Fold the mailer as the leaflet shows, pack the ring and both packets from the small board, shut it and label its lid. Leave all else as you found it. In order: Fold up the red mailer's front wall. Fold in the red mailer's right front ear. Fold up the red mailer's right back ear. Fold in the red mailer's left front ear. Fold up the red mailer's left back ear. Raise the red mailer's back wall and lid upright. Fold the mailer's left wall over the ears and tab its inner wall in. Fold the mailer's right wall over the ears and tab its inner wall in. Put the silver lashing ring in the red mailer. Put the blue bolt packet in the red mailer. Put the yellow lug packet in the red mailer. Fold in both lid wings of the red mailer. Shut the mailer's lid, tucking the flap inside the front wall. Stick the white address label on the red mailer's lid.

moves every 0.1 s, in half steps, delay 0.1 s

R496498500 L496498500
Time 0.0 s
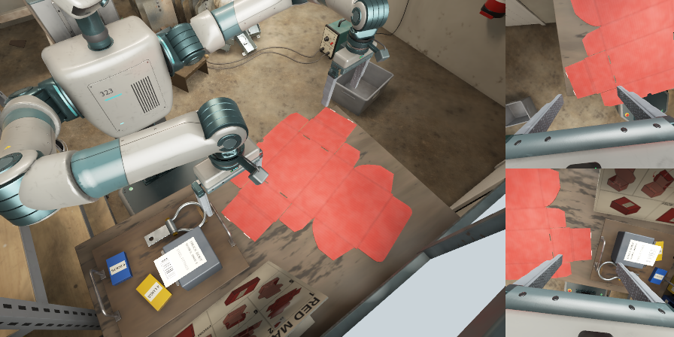C559 R488653326500600500421500439128e406599306 L572662423500600500421500438128e539612499

B499503500
B496511501
L498498502 B493523502
B489535502
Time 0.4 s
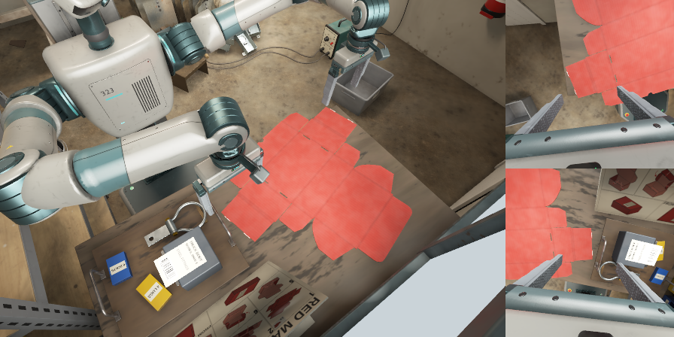C559 R489653328500600500421500439128e407599307 L573661425500600501421500438128e540612501

B485545503
B482553503
B481558504
R498498500 B480562504
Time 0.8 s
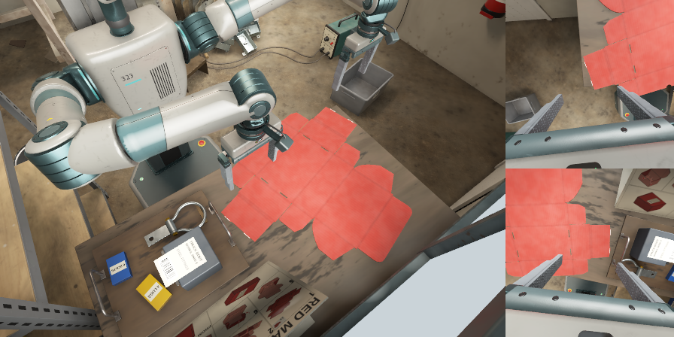C559 R502653346500600500421500438128e418599322 L585662444500600500422500438128e549612518

B479564505
B479564505
B480561504
B481556504
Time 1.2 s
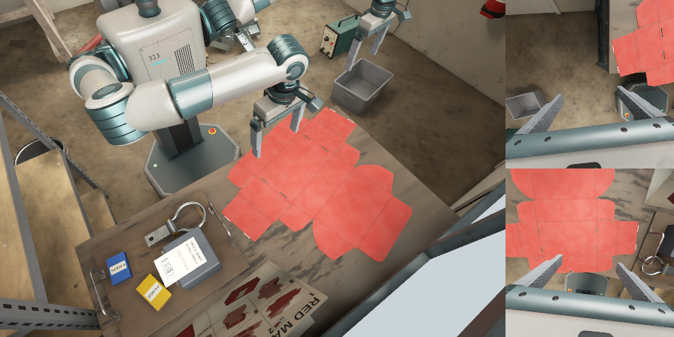C559 R519653371500600500422500437128e435599345 L601662470500600500423500437128e564612542

B484549503
B487541503
B490530502
B494519502
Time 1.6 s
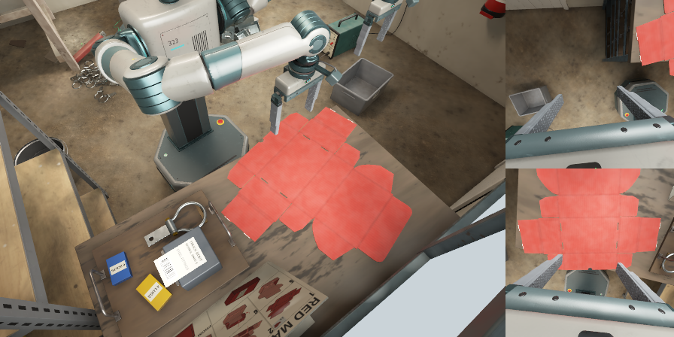C559 R531653389500600500423499436128e448599364 L612662489500600500423500436128e575612562

hold
hold
hold
hold
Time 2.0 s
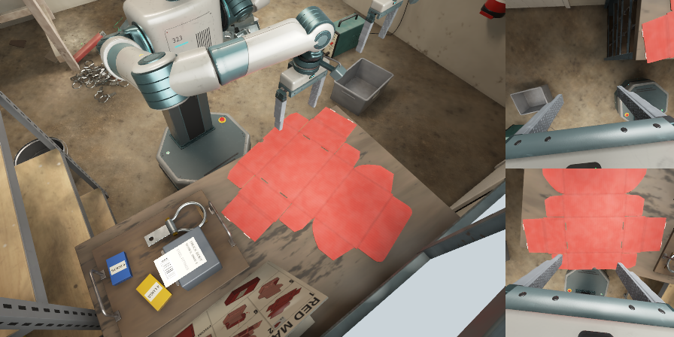C559 R532653391500600500423500436128e451599368 L613661491500600500423500436128e577612567

hold
hold
hold
hold
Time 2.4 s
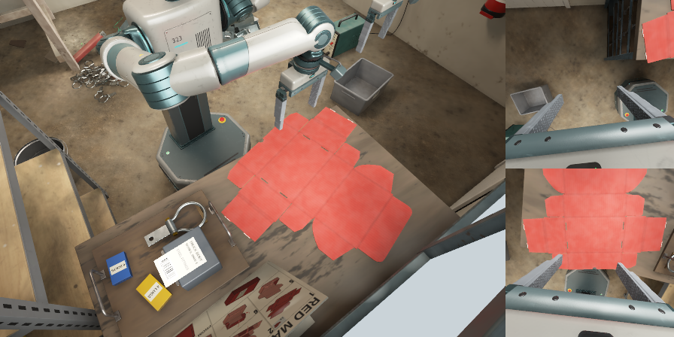C559 R533653392500600500423500436128e452599368 L614662492500600500423500436128e577612567

R492502501500504500465 L491498491
R467522510500526500500 L471506453500498500500
R438544519500550500460 L444514408500494500500e519480438
R410564524500570500465 L421520368500492500500e522464411
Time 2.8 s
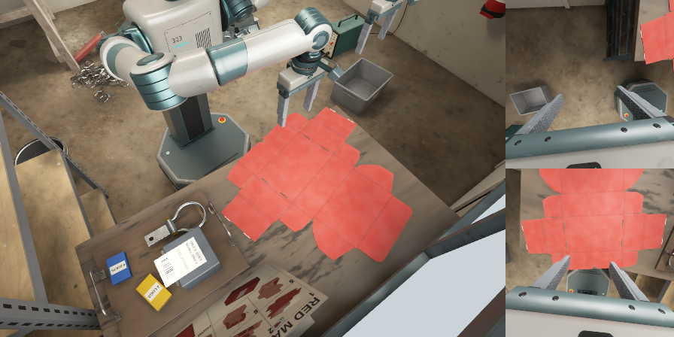C559 R531654393500600500419500441079e451599368 L612662488500600500424500435128e578612566

R398572523500580500460 L409524351500492500500
R396574528502584500464 L407526347500492500500
R401576529502584500469 L407526349498492500500
R407582528502584500500e444506468 L409526347498492500500e507456364
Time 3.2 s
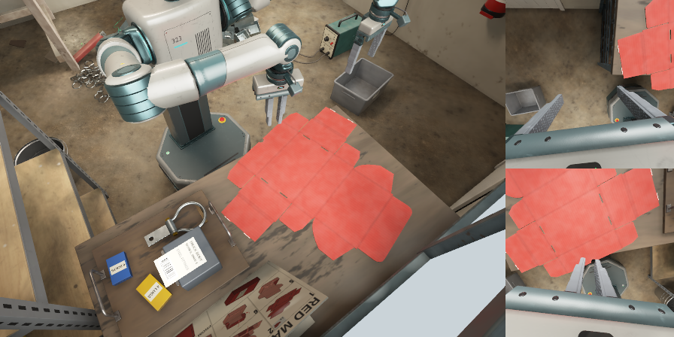C559 R515666396500600500402500481008e440600360 L598666465500600501427501432128e581605551

R414590526500584500500 L409526347498492500500e502458353
R426600520500586500500 L408526345498492500500e493458348
R439610517502586500500 L408526345498490500500
R457620511502586500500 L408526345498490500500
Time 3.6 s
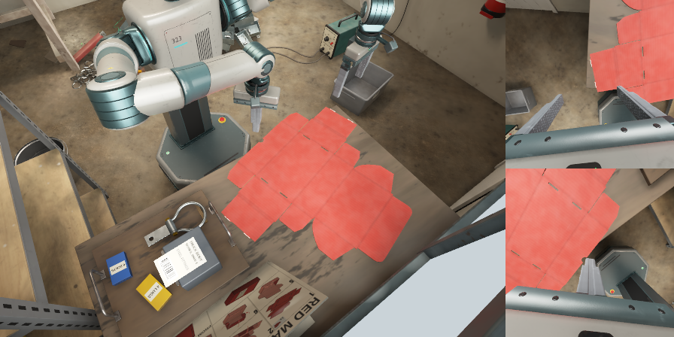C559 R502681400500600499404501527000e432600356 L584671441500600501430501429128e582598528

R473618509502582500500 L409526347498492500500e474486338
R487586506500560500500 L408524345498492498500e466492337
L409526347e456498338
R496514502 L409530349e450510339
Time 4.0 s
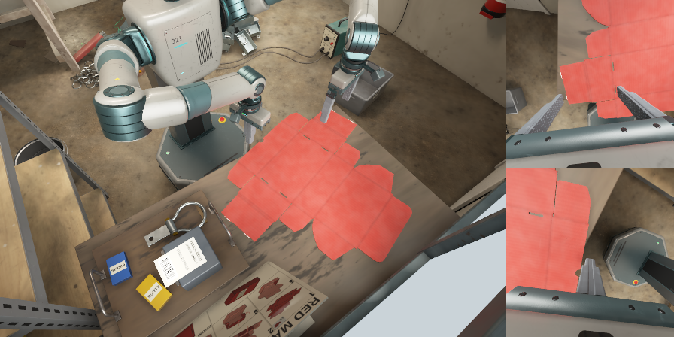C559 R498698402500600500423500564000e432607354 L570675416500600501433501425128e578594503

L411542353e447522345
L424572374e455542362
L441602400e467560385
L463610440e483564421
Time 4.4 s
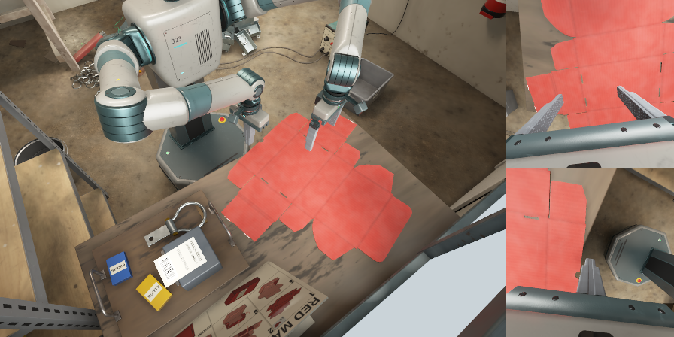C559 R498699402500600500425500566000e432607354 L556684394500600501434501425128e570597478

L483596470e497558454
L495570490e504542477
L500552500498500500500e505532487
L500536500
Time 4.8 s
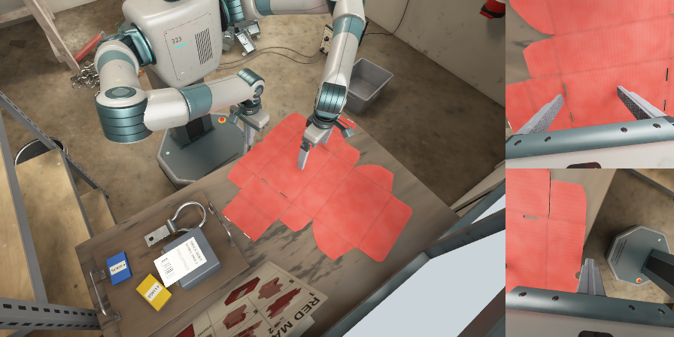C559 R498699402500600500425500566000e432607354 L553699388501600501434501425128e568605468

L500528502
L500520502
hold
hold
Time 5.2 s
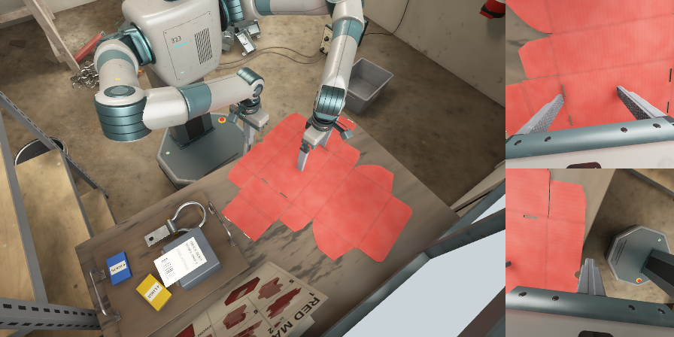C559 R498699402500600500425500566000e432607354 L553701388500600500434500425128e568607467

L500520502
R500502498
R504510496
R509518491
R517518488502500500500
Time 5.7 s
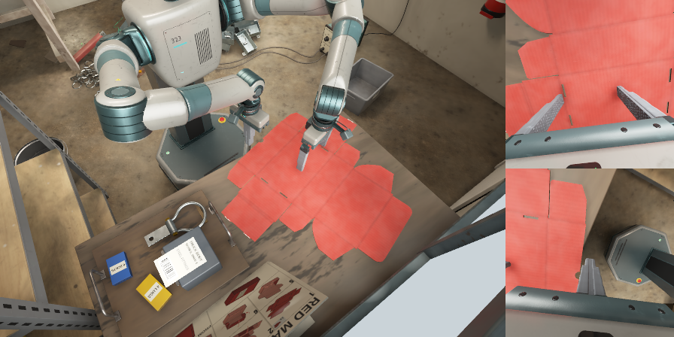C559 R498700401500600500425500566000e433608353 L553701388500600500434500425128e568607467

R520510484
R517496486
R509484491
R507470493
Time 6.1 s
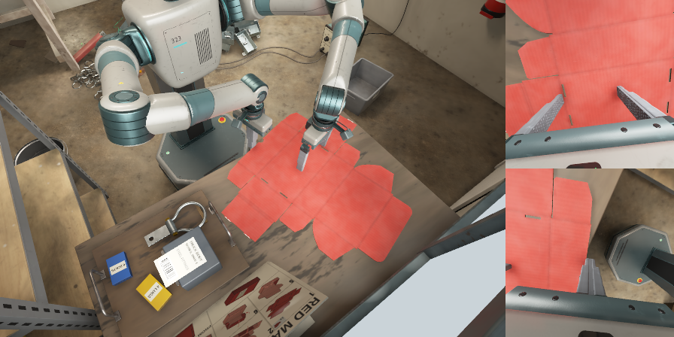C559 R500702400500600501425499566000e433610353 L553701388500600500434500425128e568607467

R511458493
R515450488
R519446486e495470509
R522448481
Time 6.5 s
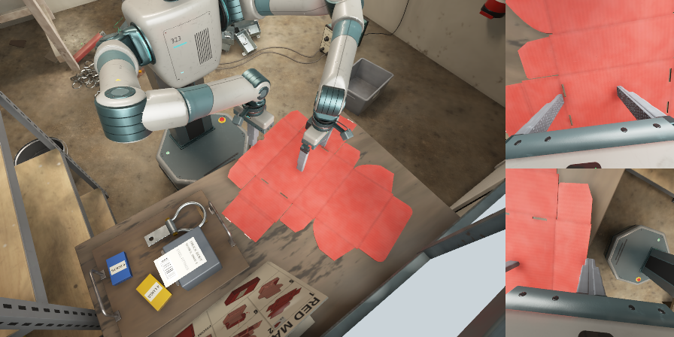C559 R501696399499600501425499566000e433608353 L553701388500600500435500424128e568607467

R526448479500500496500
R530452477503500494500
R531456472507498489500
R528462463511486487500
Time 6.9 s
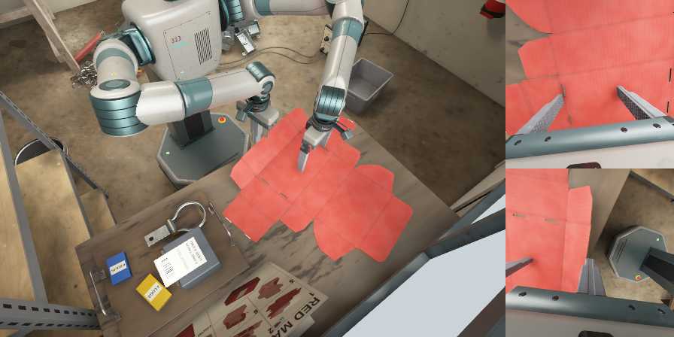C559 R504688396500600502424499565000e432604354 L553701387500600500435500424127e568607467

R525468453510472483500
R521480437510460483500
R516492428510454481500
R514504422508452481500
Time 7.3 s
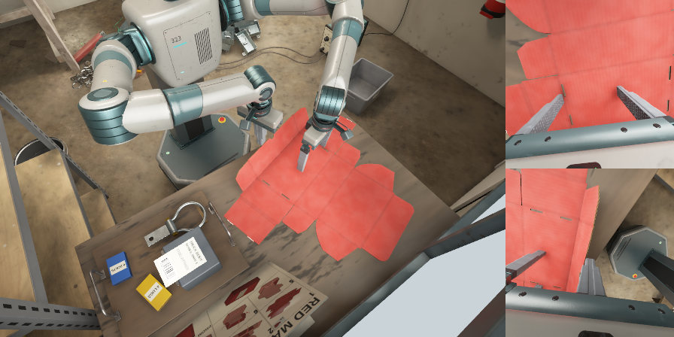C559 R508683389507599509415501553000e426607351 L553701387500600500435500424127e568607467

R512510422508452479500
R514516428504452481500e467548477
R519518436502452482500
R522524443498450484500
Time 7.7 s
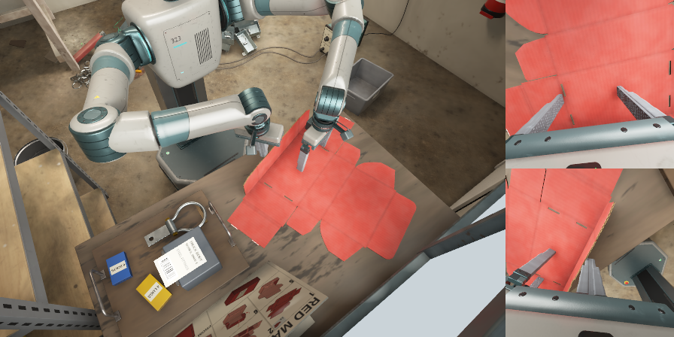C559 R510685378514598517405509529000e419616346 L553701387500600500435500424127e568607467

R525530449494450487500
R527538455491450489500
R528542461491452491500
R521534474491464493500
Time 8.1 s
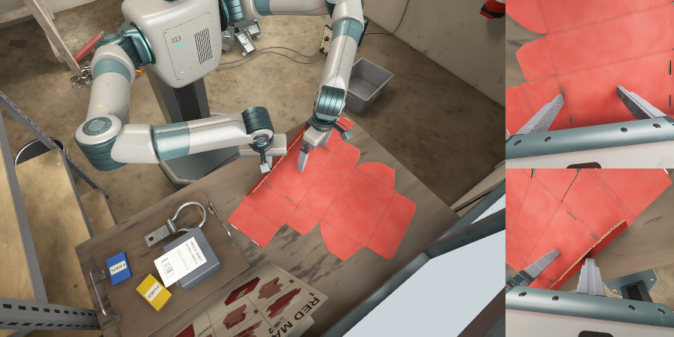C559 R514689370516597519401516502000e419622345 L553701387500600500435500424127e568607467

R509520487494478497500
R486496504490480497500
R466478516483474496500
R448468524479464494500
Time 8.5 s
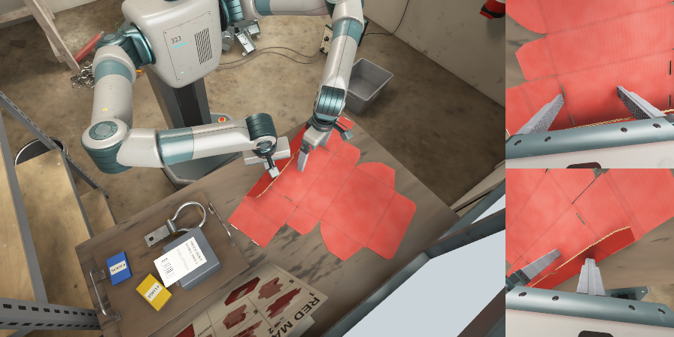C559 R515691368516597518403519486000e421625345 L553701387500600500435500424127e568607467

R437468527477460494500e453464495
R430478526477460494500
R428490524475460495500
R426504520475460495500
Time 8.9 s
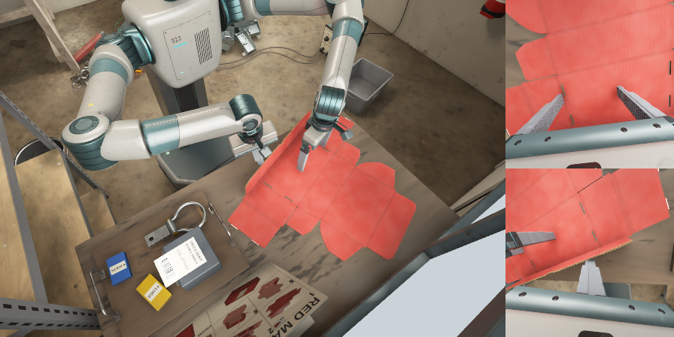C559 R506686372517598509409519464000e414620344 L553701387500600500435500424127e568607467

R427514516477458492500
R436530505477458494500
R449544492477458494500
R465556478477460494500
